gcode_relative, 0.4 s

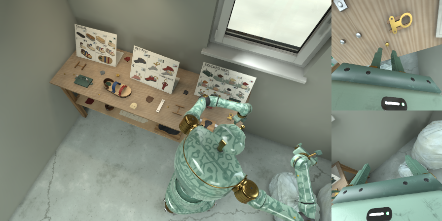R 565 -303 328, 82 0 -58, 1 -100 1, 99. L 520 139 55, -1 0 -100, 100 -2 -1, 25. Base. Camera -354 -139 1589, 28 39 -88, 81 -59 -1

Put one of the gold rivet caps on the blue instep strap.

T2 G91 G1 X-0.6 Y9.8 Z-34.5 A-0.5 B0.2 C0.0 S25.5
